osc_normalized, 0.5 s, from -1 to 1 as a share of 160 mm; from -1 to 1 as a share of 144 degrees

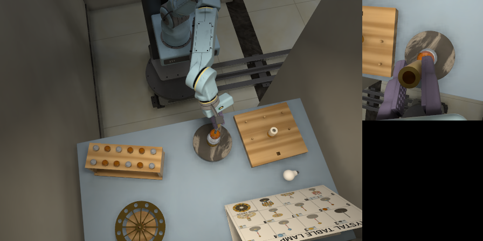R 697 25 1028, 55 20 -81, 33 -94 0, 17. Base. Camera 996 -148 1947, -35 6 -94, 21 98 -2

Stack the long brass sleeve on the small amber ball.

[0.002, 0.001, -0.064, 0.000, 0.000, 0.000, 1.00, 0.000, 0.000, 0.000]
